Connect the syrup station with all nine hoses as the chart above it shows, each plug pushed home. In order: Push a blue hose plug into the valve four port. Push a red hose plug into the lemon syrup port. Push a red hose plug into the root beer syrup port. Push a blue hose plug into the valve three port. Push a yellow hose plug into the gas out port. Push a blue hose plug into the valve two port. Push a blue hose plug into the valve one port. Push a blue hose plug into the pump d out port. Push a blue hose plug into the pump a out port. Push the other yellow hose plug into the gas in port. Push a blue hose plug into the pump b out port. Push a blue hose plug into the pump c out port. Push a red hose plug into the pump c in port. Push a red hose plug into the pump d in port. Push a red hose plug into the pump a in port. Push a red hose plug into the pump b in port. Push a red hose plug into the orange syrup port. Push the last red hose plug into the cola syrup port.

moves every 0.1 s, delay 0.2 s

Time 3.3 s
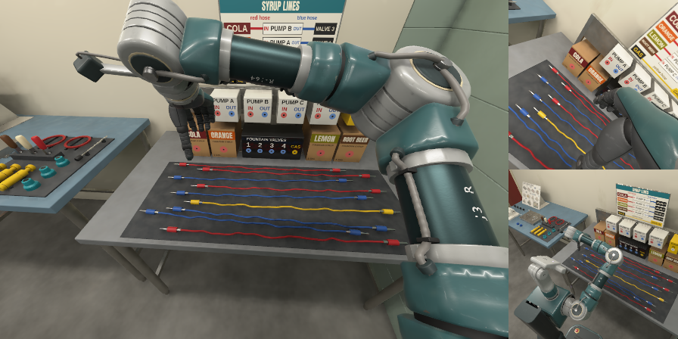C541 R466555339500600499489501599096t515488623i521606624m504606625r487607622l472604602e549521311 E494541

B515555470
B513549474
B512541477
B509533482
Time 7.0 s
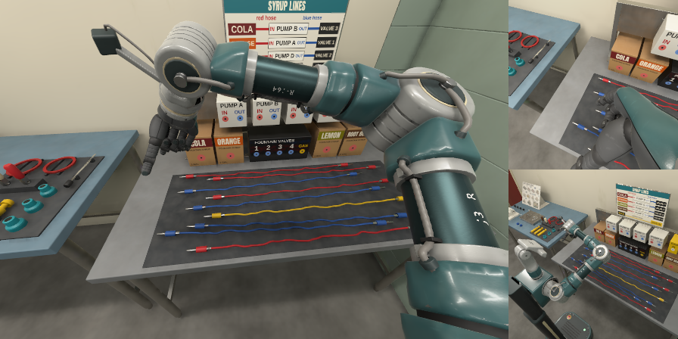C541 R446554320443569455479541589072t515488623i515605624m506544575r490540566l478539560e559528312 E494541

R483472480468507529500e517515500
R488466486465509530500e518515499
R493461493462511530500e518517499
R499457502460512530500e518516498
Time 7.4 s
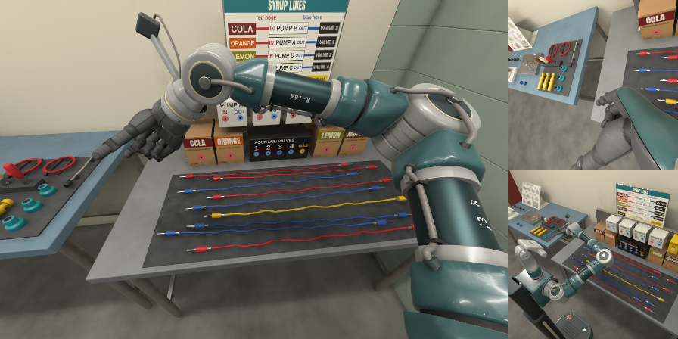C541 R439542313421522443467564570072t515488623i515605624m506544575r490540566l478539560e566533312 E494541

R506456512457513531500e519518497
R513457522456514531500e520517496
R521462533454514530500e519520496
R529469543453515530500
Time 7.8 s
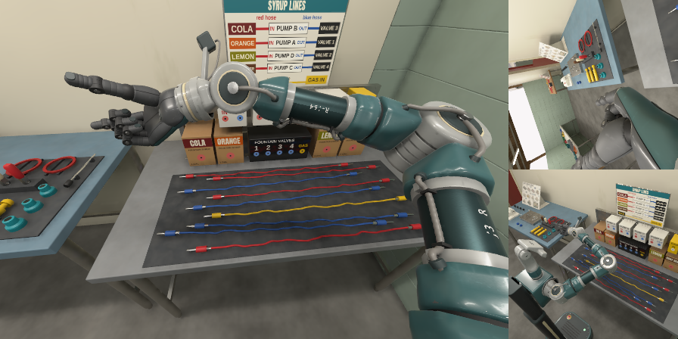C541 R441521319417456467446577534072t515488623i515605624m506544575r490540566l478539560e574540311 E494541

R536479550452517530500
R543490555453518530500
R549503557453518530500
R554517557454519529500
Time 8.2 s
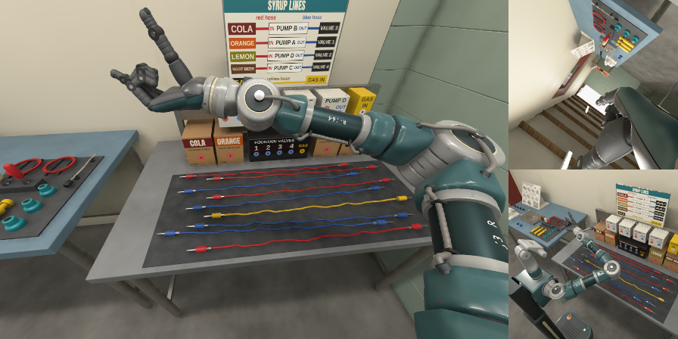C541 R457510342444422529419559501072t515488623i515605624m506544575r490540566l478539560e581546308 E494541

R557529553455520528500
R561541547457522527500
R564551540459523526500e517514489
R566558530461525525500e519511487
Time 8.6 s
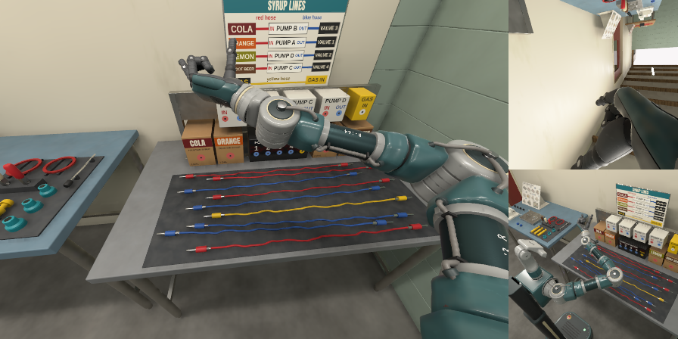C541 R483522368490448584402521501072t515488623i515605624m506544575r490540566l478539560e589554304 E494541

R568562519463526525500e518513486
R568564508466527524500e517514485
R569564498469529523500e519513483
R568562489472530521500e520512481
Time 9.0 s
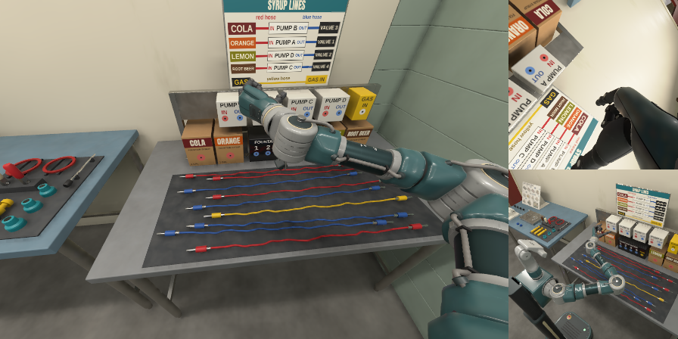C541 R517553377538509592408493539072t515488623i515605624m506544575r490540566l478539560e597560298 E494541

R566559481476530520500e520512479
R563552475480530518500
R558545470483529516500
R553539468486528513500
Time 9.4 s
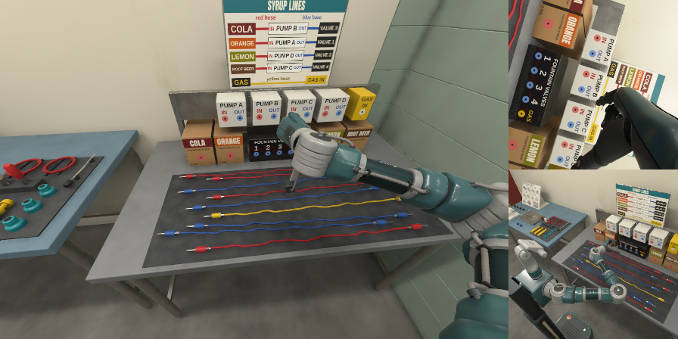C541 R543576369561546565432489572072t515488623i515605624m506544575r490540566l478539560e605565289 E494541

R547532467488527511500
R541526468491525508500
R534520471493521506500
R528516475495518505500
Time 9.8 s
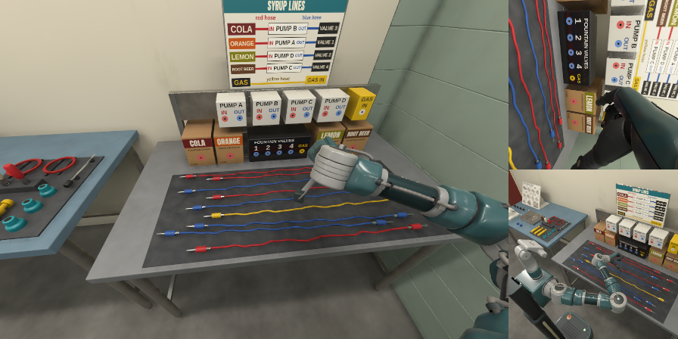C541 R564591354570566529466495594072t515488623i515605624m506544575r490540566l478539560e612567280 E494541

R521511479496514503500
R515508484498510502500
R509505490499507501500
R503502495
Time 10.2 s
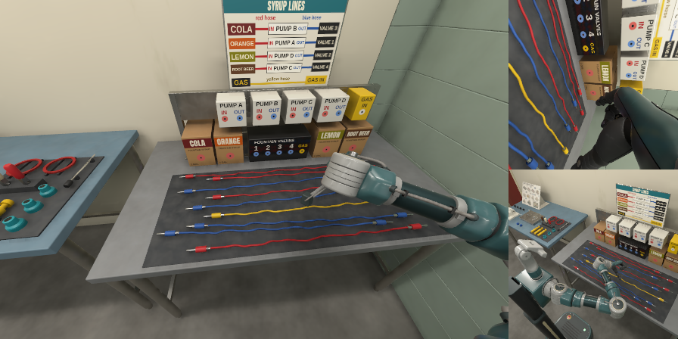C541 R574597344570571509488499599072t515488623i515605624m506544575r490540566l478539560e615566275 E494541

hold
R499500499
hold
hold
hold
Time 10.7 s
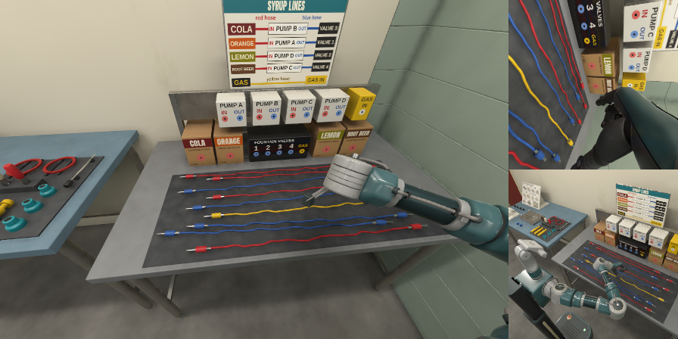C541 R575597344570571508489500599072t515488623i515605624m506544575r490540566l478539560e615567274 E494541

hold
R499500498
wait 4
R506505511t500505502i500490502
R513509524t500510501i500484500
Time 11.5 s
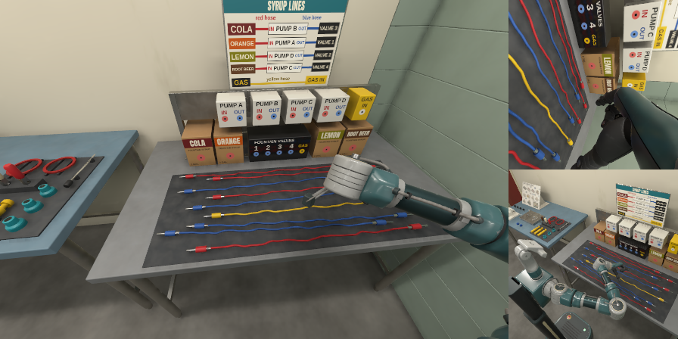C541 R575597344570571508489500599072t515488623i515605624m506544575r490540566l478539560e615567274 E494541

R520514535t500511501i500484497
R523515541t500511500i500488491
R525516544t500510496i501489484
R525516544t500512489i501489487
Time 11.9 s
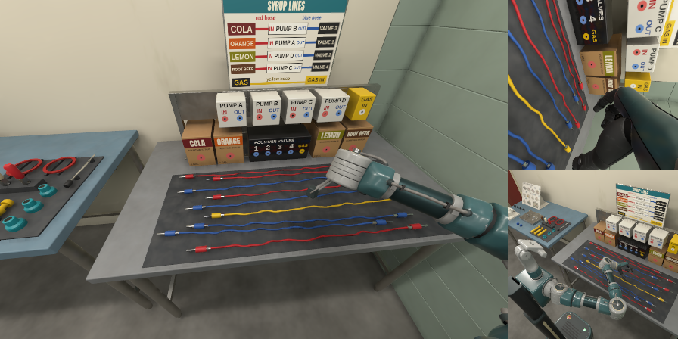C541 R584602359570571507490500599048t515501624i515584619m506544575r490540566l478539560e614568275 E494541

R526516544t500512483i501490491
R525516544500499500500t501509486i501491498
R525516544t501510492i501494500
R525516544t500506499i500499500
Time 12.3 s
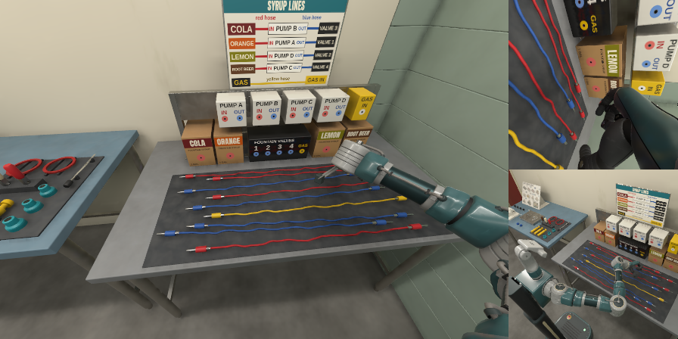C541 R594609376570571506490501599028t516515609i517573608m506544575r490540566l478539560e610571281 E494541

R525517543t500507498i501493497m500500498r500501499l500500499
R522520539t500500499i500499499m500500499r500501500l501500500
R514522525t501502499i500499500
R505521511t501501500m500500501r500500501
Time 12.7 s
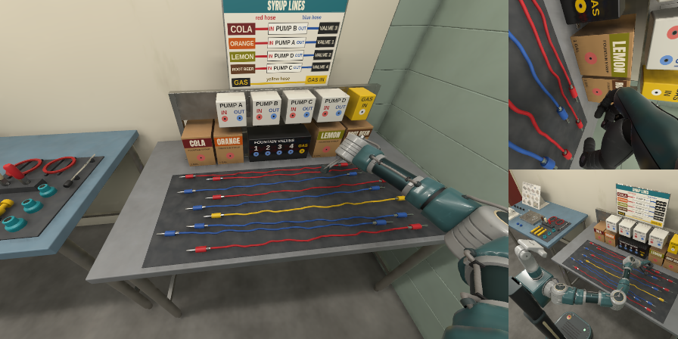C541 R605618395570571506490501599019t516522606i517567606m506544573r490541566l479539559e602575289 E494541

R500513502t500505499i500495499m500499500r500500499
R499505500t501512496i502488495m500500497r500500497l500500497
R499501499t500501500i500499500m500500501r500499500l500499500
Ri499506502r500500501
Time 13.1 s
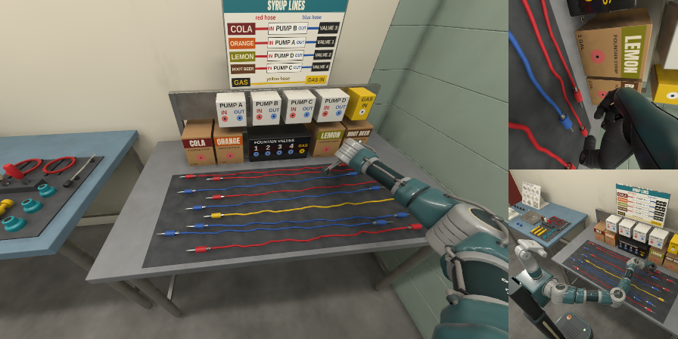C541 R606622397570571507489500599011t517527605i518563606m506543573r490541565l479539559e600577291 E494541

R500502500m500500502l500500502
R505511503503500500500
R510521506506499500500i500501500
R512527507507498500500e498509498
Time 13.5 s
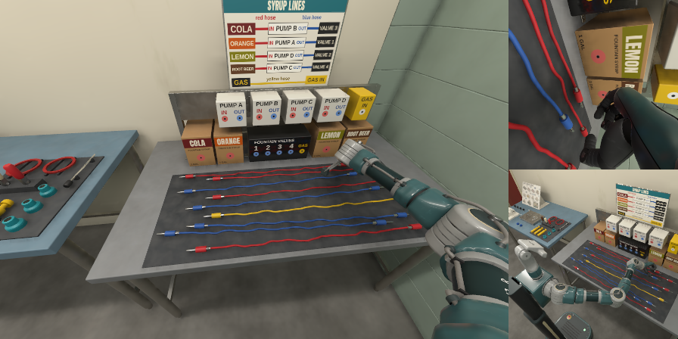C541 R608625398570571509489498599016t517525606i517569608m506543574r490540566l479539560e600578291 E494541

R511528506507498500500e497509500
R507525504505499500500
R502522501
R499513500
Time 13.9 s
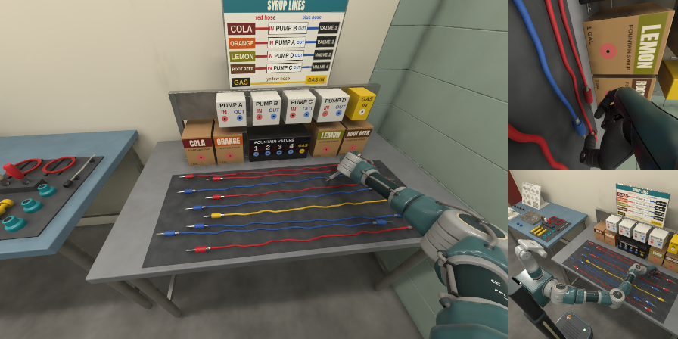C541 R612635401570570516487490599016t517525606i517569607m506543574r490540566l479539560e598582290 E494541

hold
hold
hold
hold
hold
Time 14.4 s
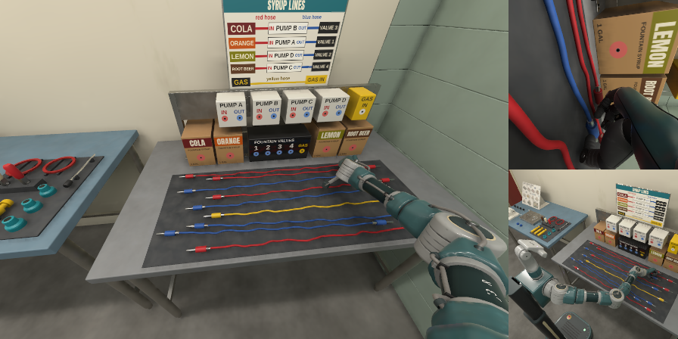C541 R612639401570570516487490599016t517525606i517569607m506543574r490540566l479539560e597584291 E494541

R500501499
R500502499
R499503499
R499503499
R499500499
R500499499
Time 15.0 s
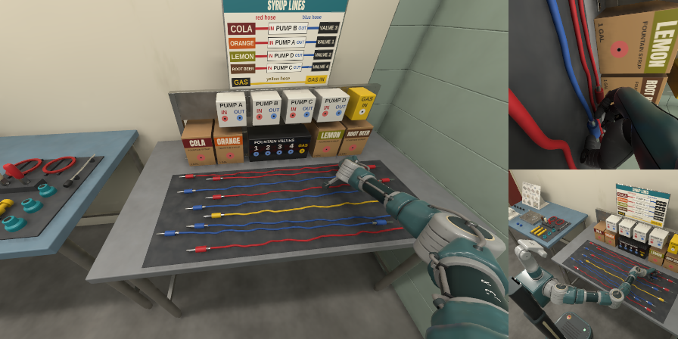C541 R612639401570570516487490599016t516525606i517569607m506543574r490540566l479539560e597584291 E494541

hold
Rt501500501
hold
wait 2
R499499499t501499500
